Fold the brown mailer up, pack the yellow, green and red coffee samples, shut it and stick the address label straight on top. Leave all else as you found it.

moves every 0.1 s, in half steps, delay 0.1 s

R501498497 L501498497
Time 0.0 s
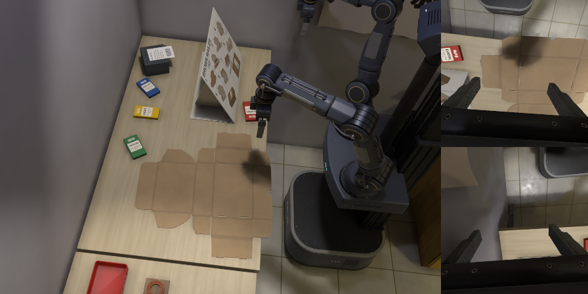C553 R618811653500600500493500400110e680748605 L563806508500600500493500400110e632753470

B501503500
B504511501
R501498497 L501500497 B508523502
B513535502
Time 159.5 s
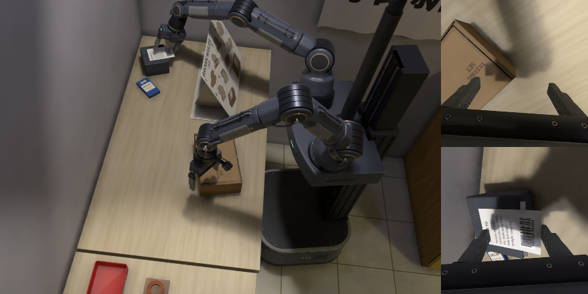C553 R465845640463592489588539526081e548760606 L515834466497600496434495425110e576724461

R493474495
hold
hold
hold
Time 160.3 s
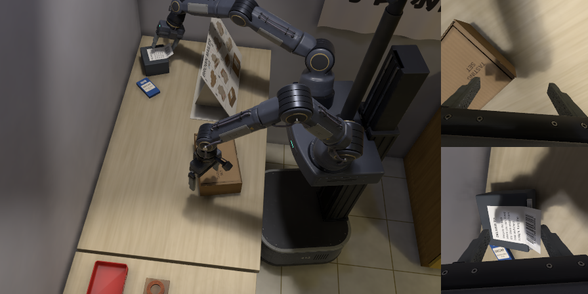C553 R464841640463592489588539527069e548759606 L515834466497600496433495425110e576724461

R512502502500500502460
R516502502500500500460e499496496
R517502504500500500460e499496496
R514502502
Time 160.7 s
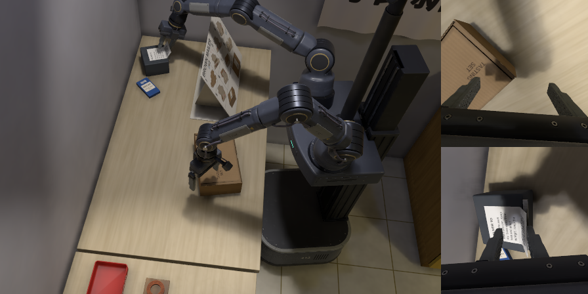C553 R467842640463592489588539527023e548757605 L515834466497600496433495425110e576724461

R510500502
R506500499
hold
R499496496
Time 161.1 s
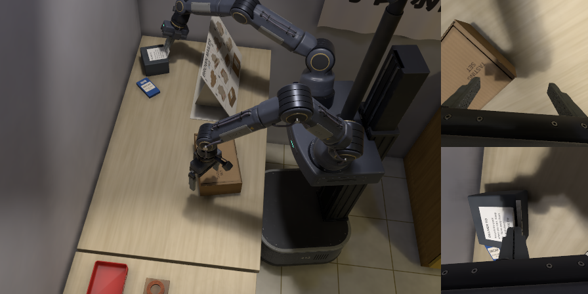C553 R468842641463592489588539526000e549756605 L515834466497600496433495425110e575724461

R497480496
R493462497
R489446494
R487440494
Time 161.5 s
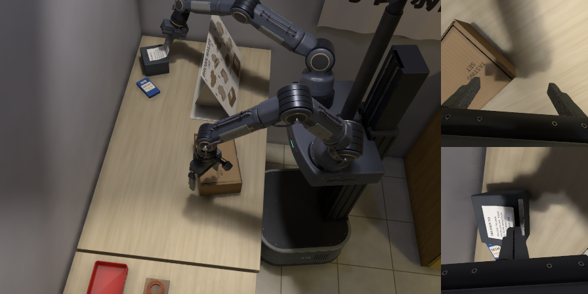C553 R467838641462592489588539527000e549754605 L515834466497600496434495425110e575724461

R493430495
R504426499
R510418502
R512414502e513470494
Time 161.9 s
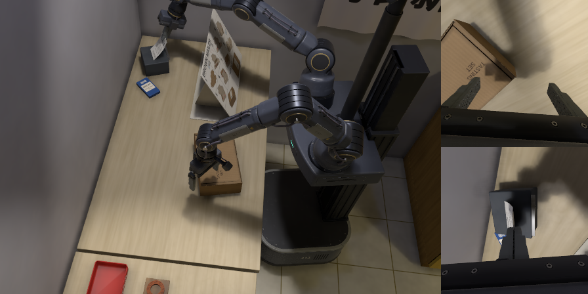C553 R466824640462592489588539527000e552748604 L515834466497600496434495425110e575724461

R514420498e513470492
R513432494e511474492
R510458497
hold
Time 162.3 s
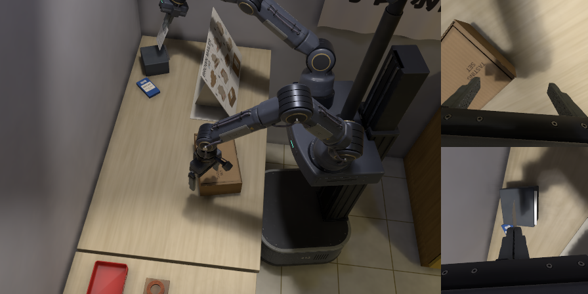C553 R468809640462592489588539527000e555742603 L515834466497600496433495425110e576724461

hold
hold
R513458478
R523420454
